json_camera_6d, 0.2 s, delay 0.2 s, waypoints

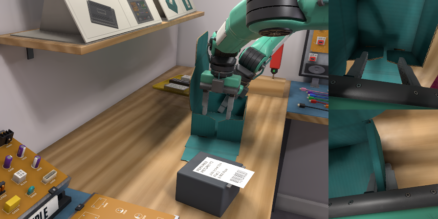R 212 -4 1283, -43 79 43, 29 -33 90, 10. L 159 10 1060, -6 93 36, 93 18 -31, 62. Base. Camera 468, 5 -93 -36
{"right": {"position": [0.212, -0.004, 1.283], "rotation": [-0.856, -0.510, 0.087, 0.289, -0.332, 0.898], "gripper": 0.010}, "left": {"position": [0.159, 0.010, 1.060], "rotation": [0.354, -0.320, 0.879, 0.933, 0.185, -0.308], "gripper": 0.062}, "base": [0.000, 0.000, 0.000]}

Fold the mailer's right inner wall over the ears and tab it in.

{"right": {"position": [0.208, 0.014, 1.291], "rotation": [-0.847, -0.525, 0.085, 0.296, -0.332, 0.896], "gripper": 0.008}, "left": {"position": [0.153, 0.005, 1.027], "rotation": [0.200, -0.345, 0.917, 0.979, 0.109, -0.172], "gripper": 0.024}, "base": [0.000, 0.000, 0.000]}
